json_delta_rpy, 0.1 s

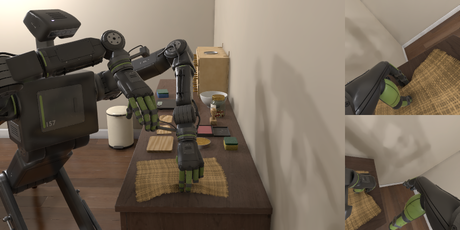R 491 48 1047, 0 0 -100, 100 0 0, 96, tips 15 -12 123, 21 106 124, 4 106 125, -13 107 122, -28 104 102. L 539 165 815, 1 -1 -100, -80 61 -1, 28, tips 15 -12 124, 24 -53 126, 7 -57 125, -10 -40 66, -21 -39 59. Camera 1220 -502 1358, -70 64 -31, 68 74 -1

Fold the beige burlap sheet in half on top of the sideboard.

{"left": {"grip": 0.25, "index": {"index_x": 0.1, "index_y": 3.0, "index_z": -0.9}, "middle": {"middle_x": 0.1, "middle_y": 2.4, "middle_z": 0.0}}}
